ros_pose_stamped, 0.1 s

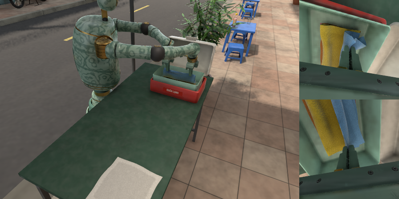R 661 -173 153, 11 17 -98, 53 82 21, 3. L 514 -74 151, 11 16 -98, 54 82 19, 3. Base. Camera 175 -1409 854, 12 80 -59, 99 -14 2
right_pose: {position: {x: 0.6609, y: -0.1730, z: 0.1533}, orientation: {x: 0.281, y: 0.954, z: 0.100, w: 0.030}}
right_gripper: {position: 0.0032}
left_pose: {position: {x: 0.5144, y: -0.0739, z: 0.1506}, orientation: {x: 0.285, y: 0.954, z: 0.093, w: 0.028}}
left_gripper: {position: 0.0033}
base: {forward: 0.0000, left: 0.0000, turn_left: 0.000}

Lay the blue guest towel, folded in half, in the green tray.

right_pose: {position: {x: 0.6515, y: -0.1876, z: 0.1347}, orientation: {x: 0.282, y: 0.956, z: 0.074, w: 0.021}}
right_gripper: {position: 0.0000}
left_pose: {position: {x: 0.5044, y: -0.0889, z: 0.1330}, orientation: {x: 0.285, y: 0.956, z: 0.070, w: 0.023}}
left_gripper: {position: 0.0028}
base: {forward: -0.0001, left: -0.0001, turn_left: 0.000}
